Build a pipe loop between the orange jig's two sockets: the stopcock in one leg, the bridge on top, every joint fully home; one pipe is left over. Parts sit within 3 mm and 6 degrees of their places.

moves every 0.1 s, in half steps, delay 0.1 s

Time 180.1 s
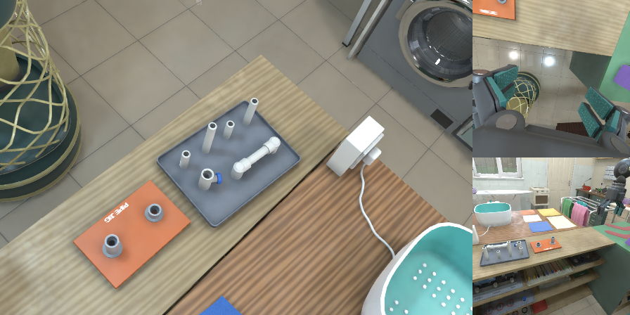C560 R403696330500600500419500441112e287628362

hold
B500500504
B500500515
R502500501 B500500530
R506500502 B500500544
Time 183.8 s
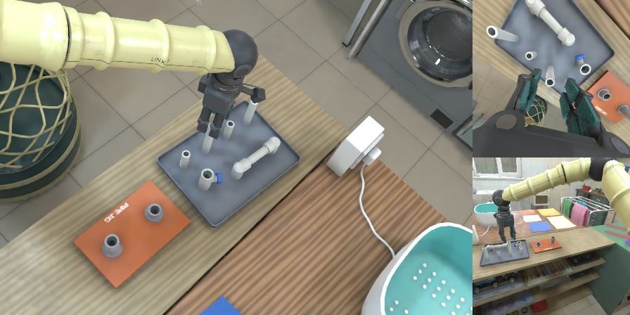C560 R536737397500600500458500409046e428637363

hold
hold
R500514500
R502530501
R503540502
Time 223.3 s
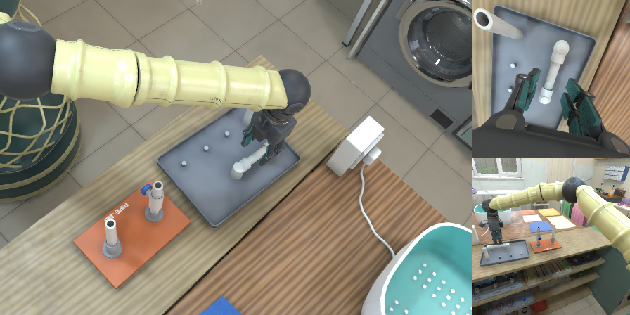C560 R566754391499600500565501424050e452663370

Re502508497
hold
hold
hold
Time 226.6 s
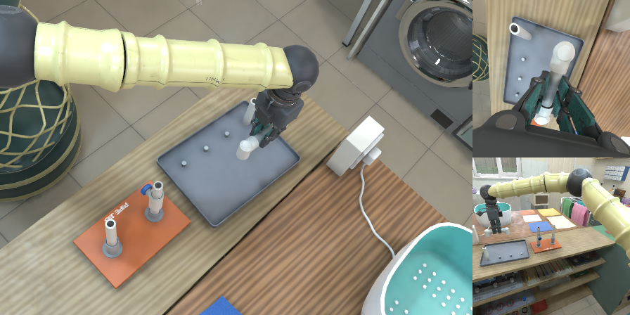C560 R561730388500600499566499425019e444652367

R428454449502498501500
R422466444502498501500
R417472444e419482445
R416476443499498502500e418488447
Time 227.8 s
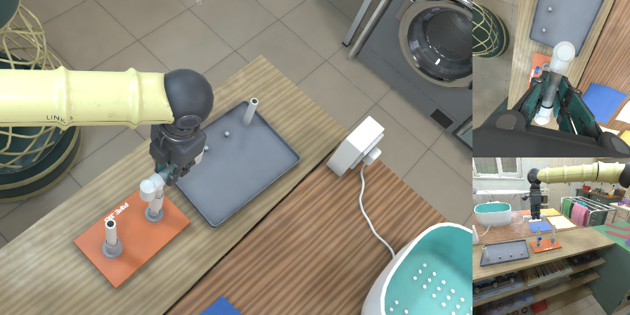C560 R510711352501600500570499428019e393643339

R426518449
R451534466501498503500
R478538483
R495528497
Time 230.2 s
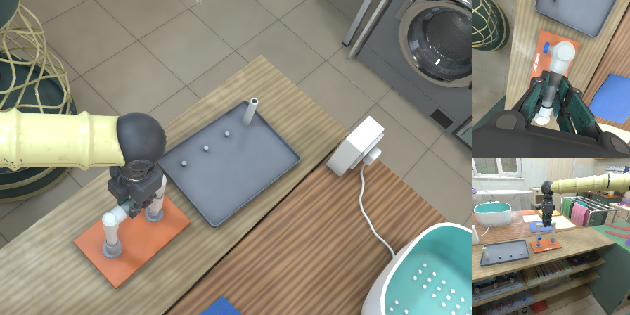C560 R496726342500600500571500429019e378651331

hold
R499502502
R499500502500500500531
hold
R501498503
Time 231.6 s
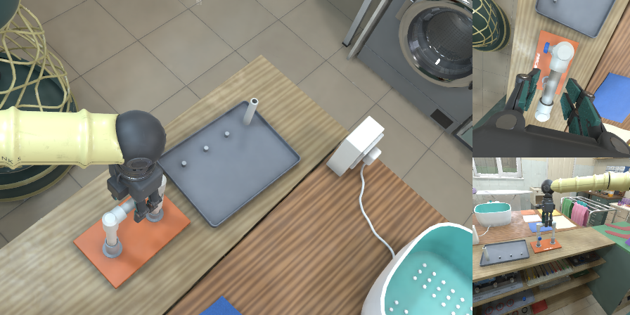C560 R496723342500600500571500429050e377650331

R491422513500500500540e488474511
R474428533500500500540e475474510
R457450555499500502524e463482505
R448470566e460488500
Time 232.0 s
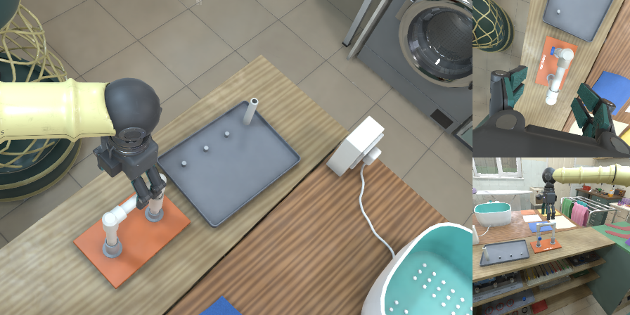C560 R492709347500600500571500429090e374646333

R446484565e458492499
R455494554e465496499
R468496541e477498499
R483498522
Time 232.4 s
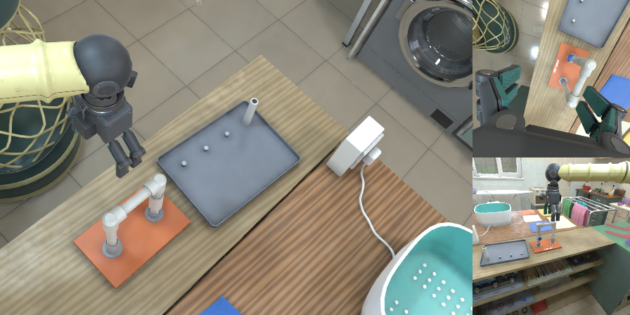C560 R482705360500600499571499429111e365644333

hold
hold
hold
hold
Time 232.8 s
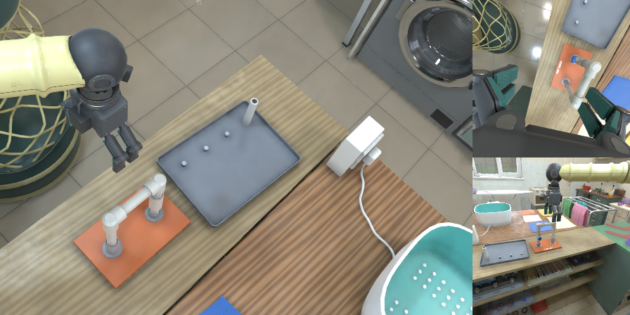C560 R480705361500600500571500429112e364644333

hold
hold
hold
hold
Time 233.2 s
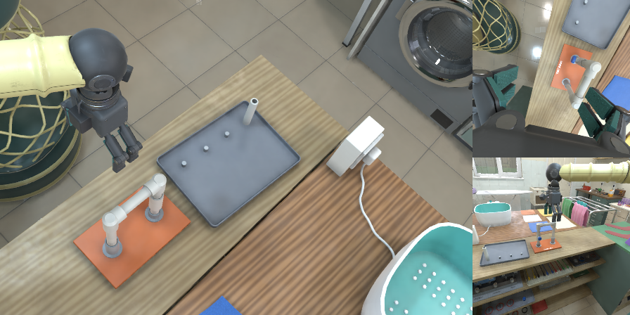C560 R480705361500600500571500429112e364644333

hold
hold
hold
hold
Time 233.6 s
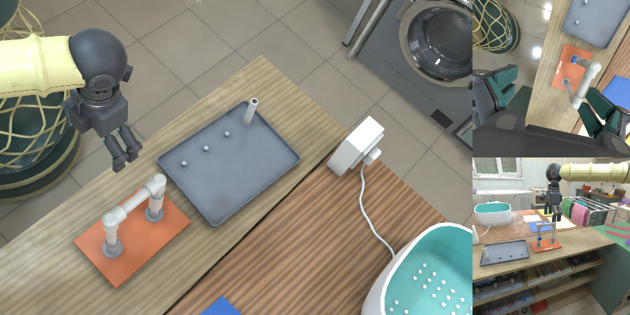C560 R480705361500600500571500429112e364644333

done
